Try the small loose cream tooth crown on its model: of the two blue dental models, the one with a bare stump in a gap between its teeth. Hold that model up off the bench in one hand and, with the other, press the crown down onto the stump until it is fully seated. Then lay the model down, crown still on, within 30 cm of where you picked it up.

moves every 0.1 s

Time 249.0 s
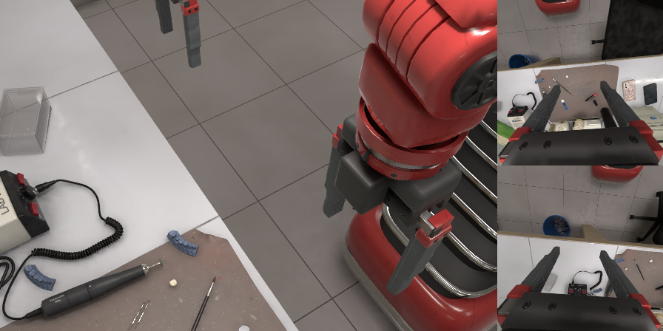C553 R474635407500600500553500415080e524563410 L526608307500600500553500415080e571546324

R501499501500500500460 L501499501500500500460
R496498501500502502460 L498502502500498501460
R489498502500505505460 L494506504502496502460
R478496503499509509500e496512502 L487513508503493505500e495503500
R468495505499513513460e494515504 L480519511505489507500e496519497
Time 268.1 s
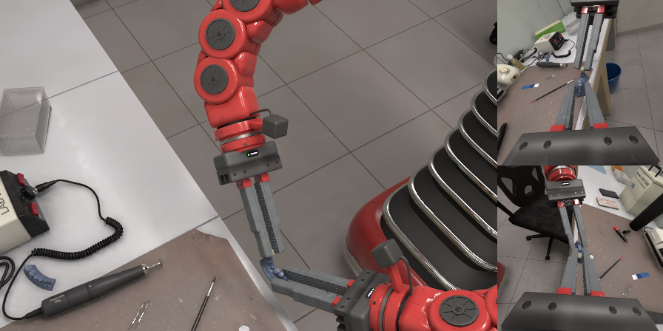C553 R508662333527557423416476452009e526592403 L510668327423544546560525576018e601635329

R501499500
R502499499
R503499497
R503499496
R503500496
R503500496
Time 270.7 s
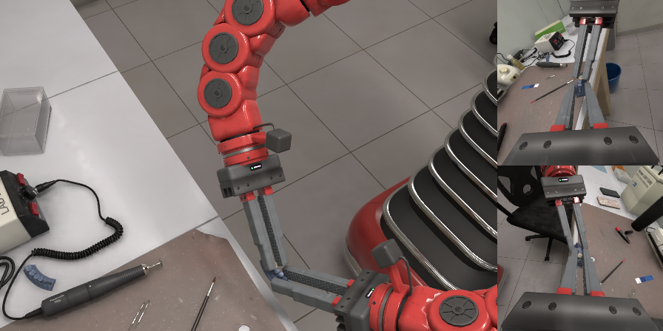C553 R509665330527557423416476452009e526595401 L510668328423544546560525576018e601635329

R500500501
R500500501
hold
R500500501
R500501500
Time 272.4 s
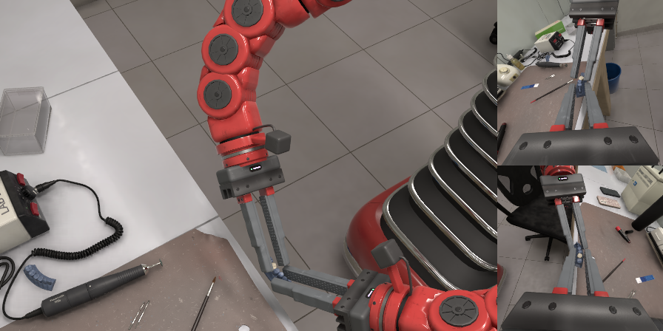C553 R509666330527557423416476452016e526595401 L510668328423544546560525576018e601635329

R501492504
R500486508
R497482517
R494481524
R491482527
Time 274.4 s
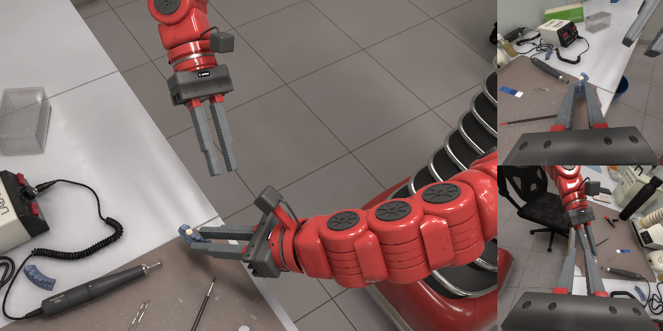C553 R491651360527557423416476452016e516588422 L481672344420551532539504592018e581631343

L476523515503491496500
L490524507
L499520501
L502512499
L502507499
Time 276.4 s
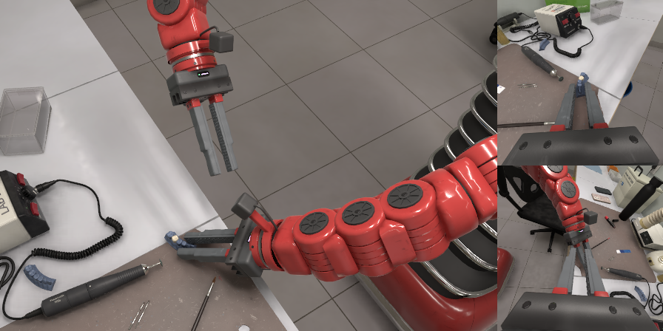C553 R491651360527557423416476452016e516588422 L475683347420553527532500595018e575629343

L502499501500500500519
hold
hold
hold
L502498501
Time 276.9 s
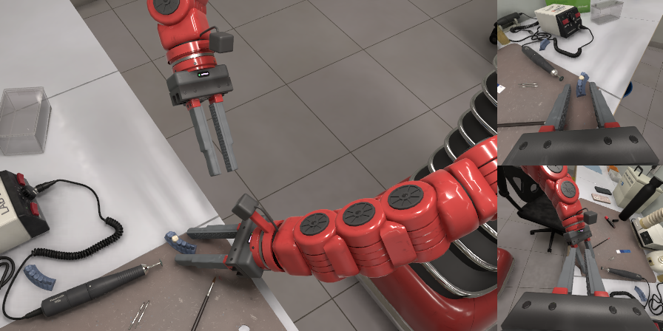C553 R491651360527557423416476452016e516588422 L475683347419553527532500595037e575629343

L504491501
L508481500
L516470498e516500508
L524463495e519500513
L531459491e520500519
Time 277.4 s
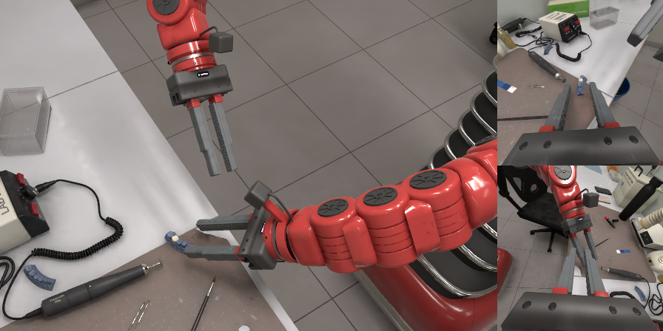C553 R491651360527557423416476452016e516588422 L481673346420553527532500595037e580630346

L534459488
L531467489
L525475491
R501499500 L515484495
hold
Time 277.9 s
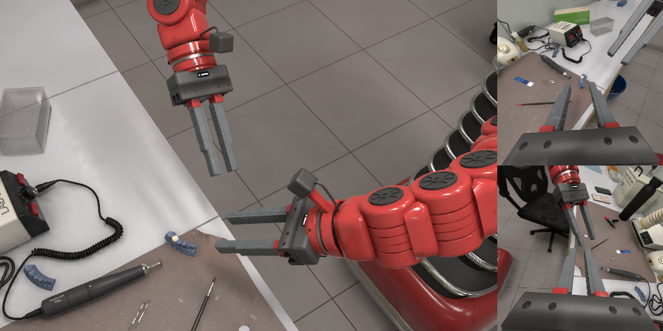C553 R491651359527557423416476452016e516588422 L492662341419553526531500595037e586630354

hold
L501499502
hold
hold
hold
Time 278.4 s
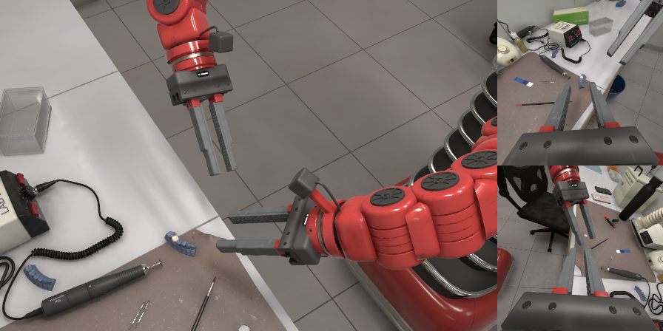C553 R491651360527557423416476452016e516588422 L492662342420553527532500595037e586630354

hold
hold
hold
hold
hold
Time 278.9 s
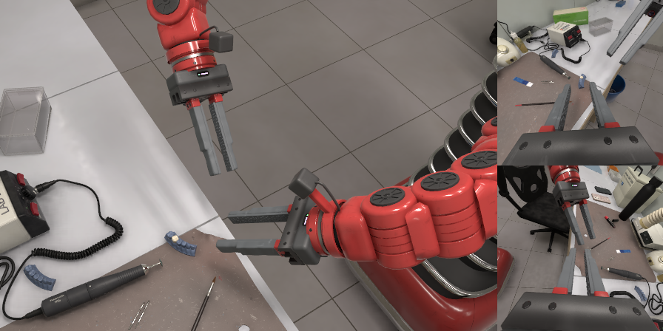C553 R491651360527557423416476452016e516588422 L492662342420553527532500595037e586630354

done
